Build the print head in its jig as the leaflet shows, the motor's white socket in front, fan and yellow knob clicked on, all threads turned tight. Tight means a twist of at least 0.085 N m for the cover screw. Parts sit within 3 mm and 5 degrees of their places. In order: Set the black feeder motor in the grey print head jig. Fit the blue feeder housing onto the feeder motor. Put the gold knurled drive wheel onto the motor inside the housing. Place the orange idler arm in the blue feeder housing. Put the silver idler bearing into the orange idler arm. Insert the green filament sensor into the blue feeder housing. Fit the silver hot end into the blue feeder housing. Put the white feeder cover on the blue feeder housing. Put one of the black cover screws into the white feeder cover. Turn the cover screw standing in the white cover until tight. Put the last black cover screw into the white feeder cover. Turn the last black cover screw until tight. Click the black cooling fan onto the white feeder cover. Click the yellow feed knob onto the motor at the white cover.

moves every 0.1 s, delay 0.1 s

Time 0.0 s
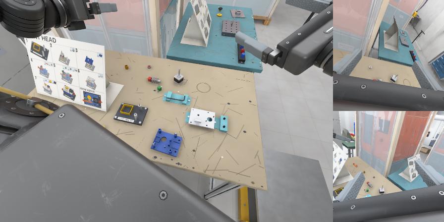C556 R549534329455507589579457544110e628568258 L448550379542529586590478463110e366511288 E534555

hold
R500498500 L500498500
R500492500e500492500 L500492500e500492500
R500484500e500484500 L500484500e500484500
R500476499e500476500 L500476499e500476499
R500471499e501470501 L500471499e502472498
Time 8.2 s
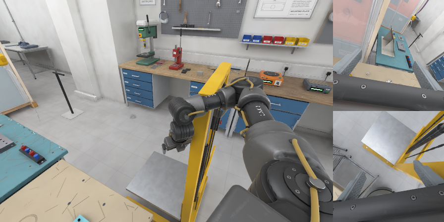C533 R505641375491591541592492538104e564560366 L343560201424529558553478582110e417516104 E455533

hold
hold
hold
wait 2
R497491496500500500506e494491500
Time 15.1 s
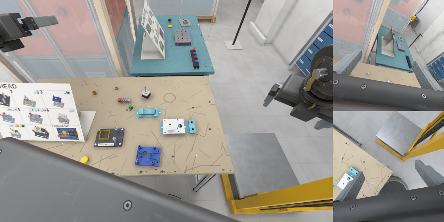C555 R581582305531591527578492438110e606484269 L405550356514529595597478492110e356507245 E517555

hold
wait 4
L500500500
L499502501500500499500
L496506504499500498500
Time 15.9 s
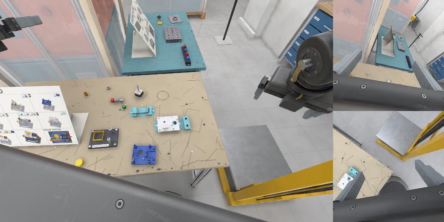C556 R578581308530591528580492441110e604483273 L401550353511529595597478496110e355507240 E514555

L493511507498500497500e492515505
L491516510497500496500e489523508
L490522513496500495500e486531511
L491527517495500494500e485537516
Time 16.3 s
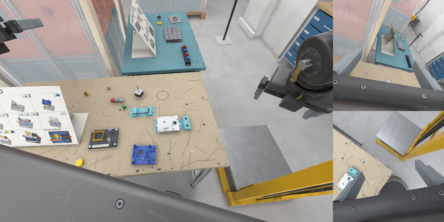C556 R578581308530591528580492441110e604483273 L398555356512531594596473496110e351515243 E514555

L495533520494501493500e485542521
L501539524492503492500e487546529
L509544527491504492500e490548536
L518546530490506493500e495548545
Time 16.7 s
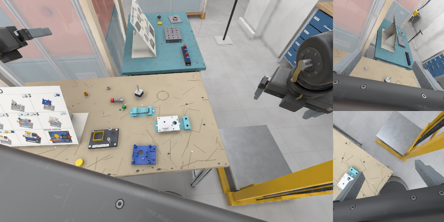C556 R578581308530591528580492441110e604483273 L396566363516537592594465497110e347527249 E514555

L529547532489509494500e500546551
L539546533488511496500e505542558
L549544532487513498500
L556539530487515501500
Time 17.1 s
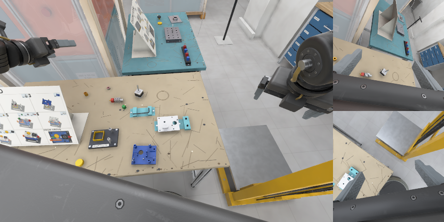C556 R578581308530591528580492441110e604483273 L408586376531549581590456492110e348548274 E514555

Re501500500 L561534528487517503500e527518569
L564526526489517506500e533506570
L563517523490517509500e539493568
Re499498502 L559511519490517511500e544485564
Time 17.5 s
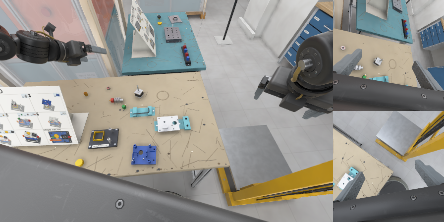C556 R578581308530591528580492441110e604483272 L428597386544561566588457481110e356553293 E514555

L552505516491516513500e547478557
L543500514493514515500e547472549
L535496511494512516500e548466542
L526492510494509517500e548463535
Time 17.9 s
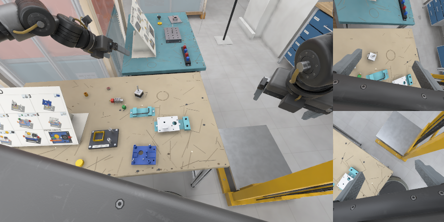C556 R578582308530591528580492441110e604484273 L449601393545575548589468466110e373546316 E514555

L519489509495507517500e545462527
L513486508497505516500e541465520
L508484508498504515500e537466514
L504483507498502513500e533470510
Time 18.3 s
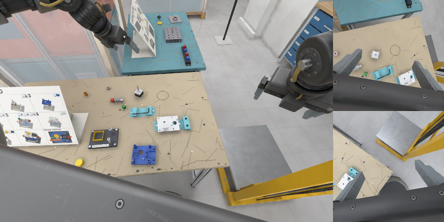C556 R578581308530591528580492441110e604483272 L457597397533586539590485458110e390532327 E514555

L502484505499501510500e527474506
L501486504500500508500
L500490502500500506500
L500495502
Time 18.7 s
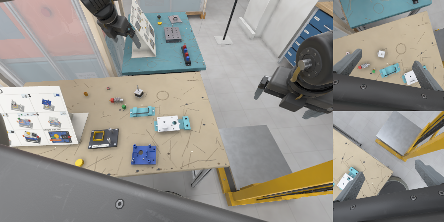C556 R578581308530591528580492441110e604483272 L458590399521591537590497456110e400521330 E514555

L499498501
hold
hold
hold
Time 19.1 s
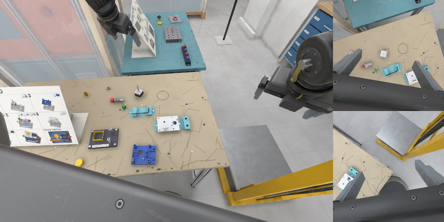C556 R578581308530591528580492441110e604483272 L458589400518591537590500456110e402520331 E514555

hold
hold
hold
L501500500
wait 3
L500512499500500500460
L500527499500500500460
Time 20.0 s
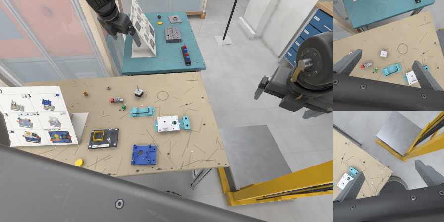C556 R578581308530591528580492441110e604483272 L458589400518591537590500456110e403520331 E514555

L499546499500500500460
L499556500
L499564500
L500565500500500500460e502534508
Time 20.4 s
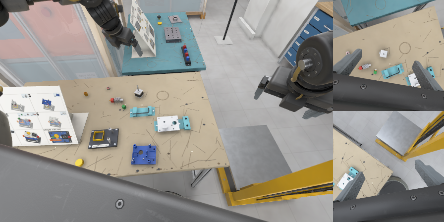C556 R578581308530591528580492441110e604483272 L458607399518591537590500456099e402532334 E514555

L500565499500500500471e504533507
L501565499
L500564499
L500560500
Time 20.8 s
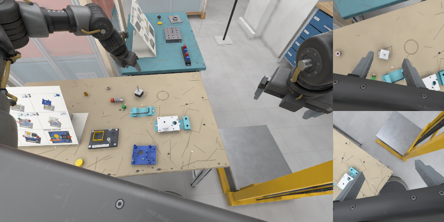C556 R578581308530591528580492441110e604483272 L458629399518592536590500456063e403542336 E514555

L499549500
L500536500
L500518500
hold
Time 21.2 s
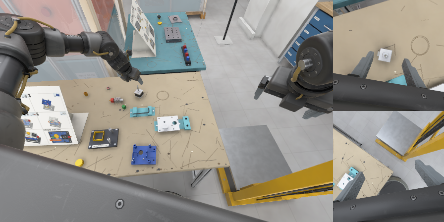C556 R578581308530591528580492441110e604483272 L458650399518591536590500456063e407555337 E514555

hold
hold
hold
L500513502
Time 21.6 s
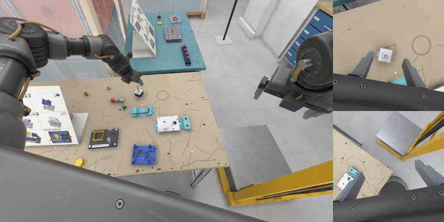C556 R578581308530591528580492441110e604483273 L458650399518591537590500456063e406555338 E514555

L500526503
L499535502
L500530503
L499519502
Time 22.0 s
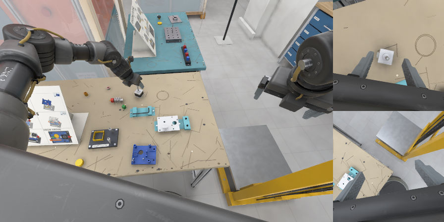C556 R578581308530591528580492441110e604483272 L458659400518591536590500456063e409562338 E514555

L500508501
hold
hold
hold
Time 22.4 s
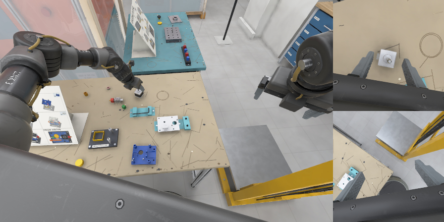C556 R578581308530591528580492441110e604483272 L458663401518591536590500456063e410564338 E514555

L500508500501499500500
L500516500
L500521499
L500517500
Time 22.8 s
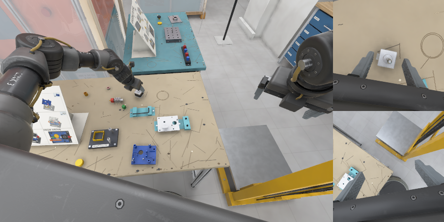C556 R578581308530591528580492441110e604483272 L458667401517591537590500457063e411567338 E514555

L500511500
hold
hold
hold
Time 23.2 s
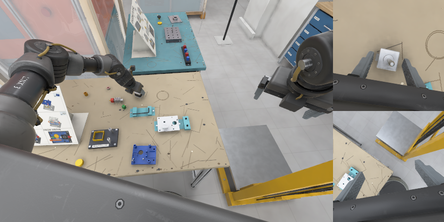C556 R578581308530591528580492441110e604483272 L458671401518591537590500457063e412570337 E514555

L500499500500500500460
L500499500500500500460
L500500500500500500460
L500500500500500500460
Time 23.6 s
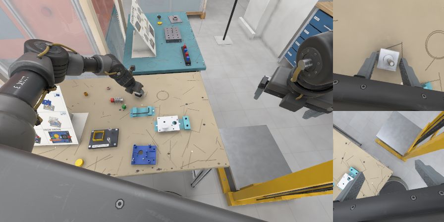C556 R578581308530591528580492441110e604483272 L458670401518591537590500457042e412569337 E514555

L500500500500500500490
L500500500500500500490
L500500500500500500490
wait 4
L500495500
L499490498499499500500
L494483491497492499500e492484501
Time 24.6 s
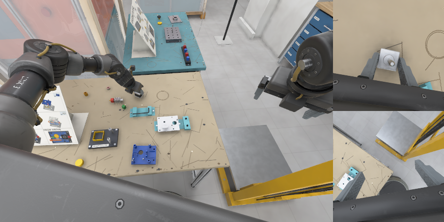C556 R578581308530591528580492441110e604483272 L458670400517591537590500457042e412569337 E514555

L488480480494484498500e485482499
L480481468492475498500
L476486461490469499500
L473489457490465499500
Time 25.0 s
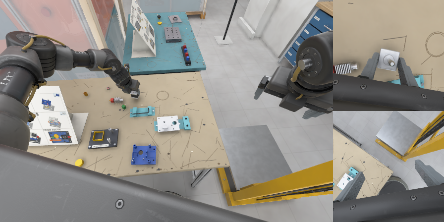C556 R578581308530591528580492441110e604483272 L451663390509594532599495485042e404563336 E514555

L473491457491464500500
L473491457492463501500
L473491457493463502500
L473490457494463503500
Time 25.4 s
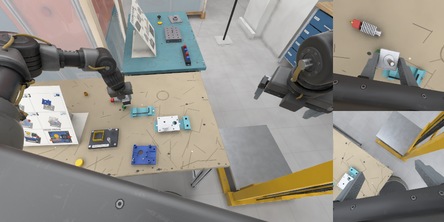C556 R578581308530591528580492441110e604483272 L441660374496597523594496533042e398561333 E514555

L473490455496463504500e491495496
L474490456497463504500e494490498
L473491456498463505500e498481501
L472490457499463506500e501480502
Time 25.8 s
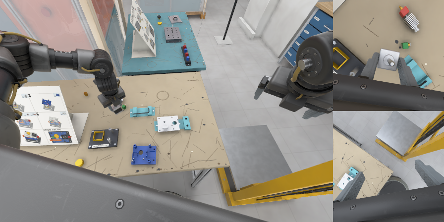C556 R578581308530591528580492441110e604483272 L431656358482598514568502573042e395558332 E514555

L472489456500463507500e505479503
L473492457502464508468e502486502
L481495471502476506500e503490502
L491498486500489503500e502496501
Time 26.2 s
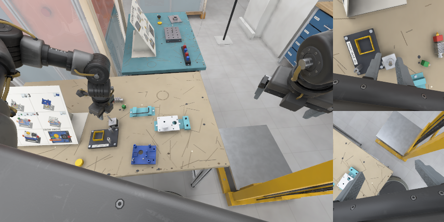C556 R578581308530591528580492440110e604483272 L422653343470595505530504595022e395551333 E514555

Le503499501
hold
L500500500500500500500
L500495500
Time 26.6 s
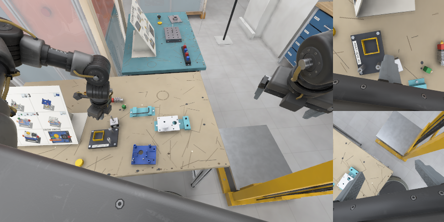C556 R578581308530591528580492441110e604483272 L421653342469595504528505596000e395551333 E514555

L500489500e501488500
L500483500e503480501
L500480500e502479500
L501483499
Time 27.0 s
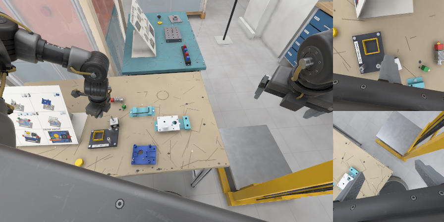C556 R578581308530591528580492440110e604483272 L421647342469595504528505596000e396545333 E514555

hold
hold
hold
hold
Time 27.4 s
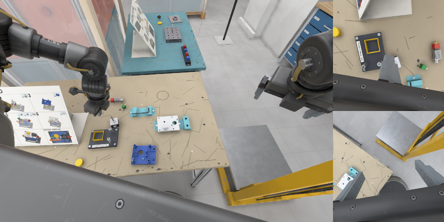C556 R578581308530591528580492441110e604483272 L421645342469595504528505596000e395543332 E514555

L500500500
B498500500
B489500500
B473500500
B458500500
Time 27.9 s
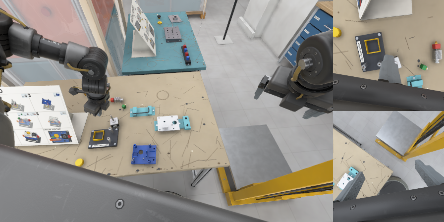C556 R578582308530591528580492441110e603483269 L421646341469595503528506596000e394543329 E514555

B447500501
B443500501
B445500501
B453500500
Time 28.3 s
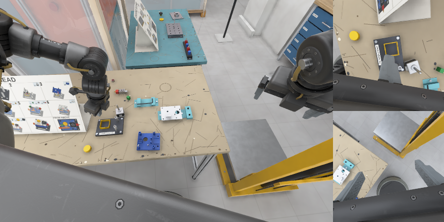C556 R578581308530591529580492440110e604483271 L421645342469595504528505596000e395544331 E514555

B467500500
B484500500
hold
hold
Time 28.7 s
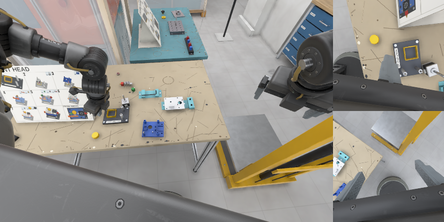C556 R578581308530591529580492440110e604483274 L421645343469595504528505596000e395544334 E514555

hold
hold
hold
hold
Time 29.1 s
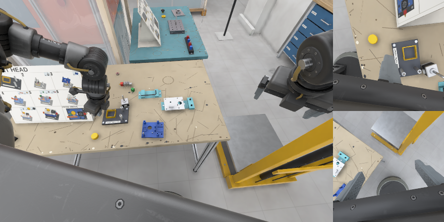C556 R578581308530591528580492441110e604483272 L421645342469595504528505596000e395543332 E514555

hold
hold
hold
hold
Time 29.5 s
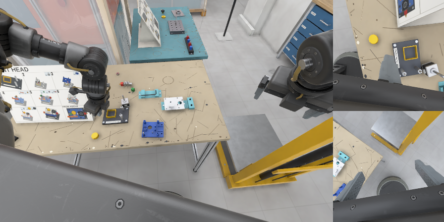C556 R578581308530591528580492441110e604483272 L421645342469595504528505596000e395543332 E514555

L503501507501506499540
L508502517501513498540
L513505529502521498540
L516506537503526498540
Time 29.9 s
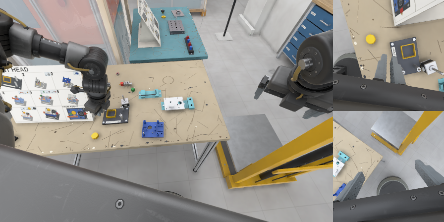C556 R578581308530591528580492441110e604483273 L423646346471596508538504592024e396544333 E514555

L518507542504530499531
L519506543504531500500
L519506543505532501500e503512502
L519505543506532501500e501511501
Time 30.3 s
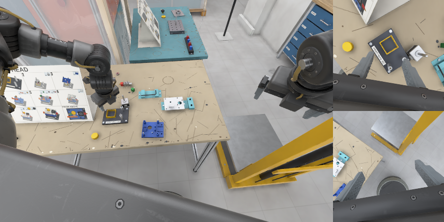C556 R578581308530591528580492441110e604483272 L429648359477595520567501575062e398545334 E514555

L517506542506530502500e503508501
L517505540507528503500e507504504
Re499500500 L514504533506523504500e504509502
L511502523505517503500e499511500
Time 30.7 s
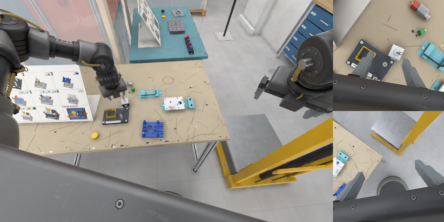C556 R578581308530591528580492441110e604483272 L436651377486592536592499539062e401550335 E514555

L506501512e496510499
L502500504
hold
hold
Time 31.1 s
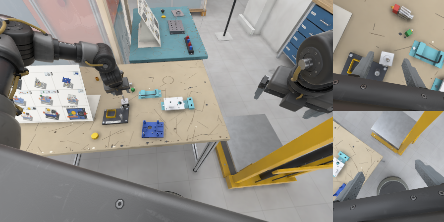C556 R578581308530591528580492441110e604483272 L438651382488591540596500528062e400552335 E514555

hold
L501514500500501500500
L502529500
L501538499
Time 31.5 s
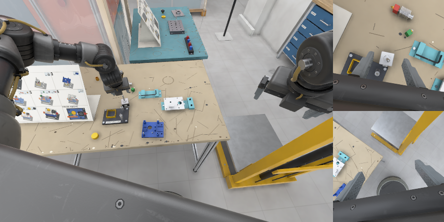C556 R578581308530591528580492441110e604483272 L438652382488591540596500528062e400553335 E514555

L501533500
L501520500
L501508499
hold
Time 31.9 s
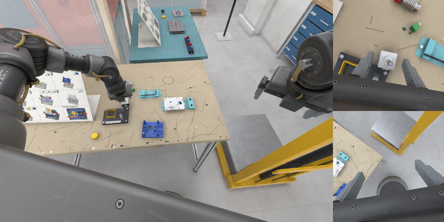C556 R578581308530591528580492441110e604483272 L439665382488591540596500528062e403562335 E514555

hold
L500500500
L500506500
L500515500
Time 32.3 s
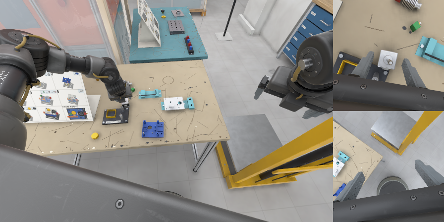C556 R578581308530591528580492441110e604483272 L439665382489591540596500528062e403562336 E514555

L501521499
L501522499
L501516500
Le504503501
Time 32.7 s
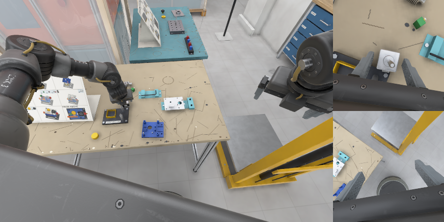C556 R578581308530591528580492441110e604483272 L439673382488591540596500528062e405567335 E514555

hold
hold
L500500499
L500500500501500500460
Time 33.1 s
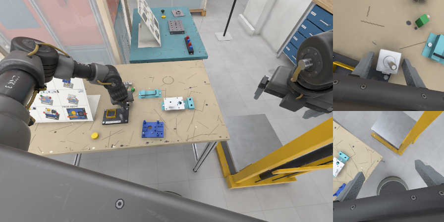C556 R578581308530591528580492441110e604483272 L439674382488591540596500528062e406567336 E514555

L500500500500500500460
L500500500500500500460
L500499500500500500460
L500500500500500500460
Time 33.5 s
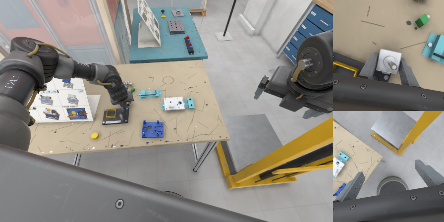C556 R578581308530591528580492441110e604483272 L439674382488591540596500528042e406567336 E514555

L500500500500500500490
L500500500500500500490
L500500500500500500490
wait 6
L499500500
hold
hold
L499495500
L499488500
L500474500
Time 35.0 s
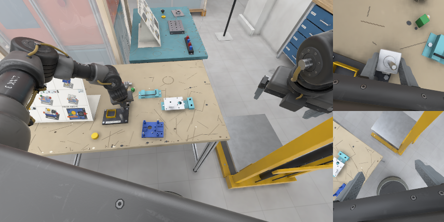C556 R578581308530591528580492441110e604483272 L439674382488591540596500528042e405567336 E514555

L500463498
L494455491501502500500
L486456483500505500500
L473473471500508500500e457478480
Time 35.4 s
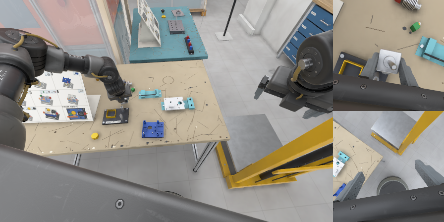C556 R578581308530591528580492441110e604483272 L437660380489591541597500526042e397557333 E514555

L466494463499510500500e450496471
L463513460499510500500e450513465
L469521467500509500500e458517468
L480525478e477516480
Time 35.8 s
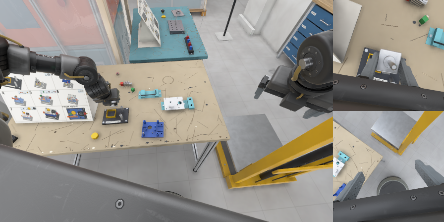C556 R578581308530591528580492441110e604483272 L426658367494591541599500514042e380558322 E514555

L492522490e493513492
L500514498e502508500
hold
hold
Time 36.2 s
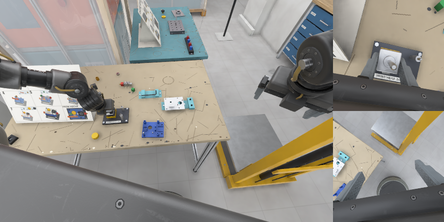C556 R578581308530591528580492441110e604483272 L422666363495591542599500511042e378562320 E514555

hold
hold
hold
hold
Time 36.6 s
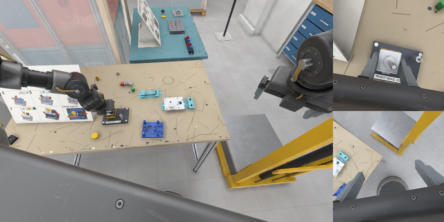C556 R578581308530591528580492441110e604483272 L422666363495591542599500511042e378562320 E514555

L501498500
hold
hold
L500498499
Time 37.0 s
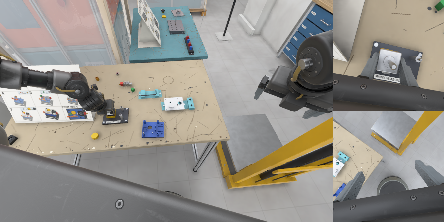C556 R578581308530591528580492441110e604483272 L422666363495591541599500511042e378562320 E514555

hold
hold
L501500500500501500500
L502501500500502500500
